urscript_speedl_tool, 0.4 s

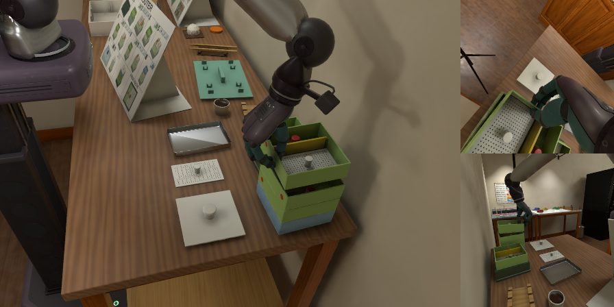R 114 464 505, 33 94 11, -89 35 -29, 0, tips 15 39 124, 23 53 125, 6 52 125, -10 42 56, -22 42 51. Base. Camera 625, 4 67 74, 100 -6 0

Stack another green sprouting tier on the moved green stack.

speedl(in_tool([0.018, -0.003, 0.010, 0.06, -0.10, -0.14]), a=5)
rq_move(255)
set_thumb([0.000, 0.000, 0.000])
set_index([0.000, 0.000, 0.000])
set_middle([0.000, 0.000, 0.000])
set_ring([0.000, 0.000, 0.000])
set_little([0.000, 0.000, 0.000])
set_base([0.000, 0.000, 0.000])
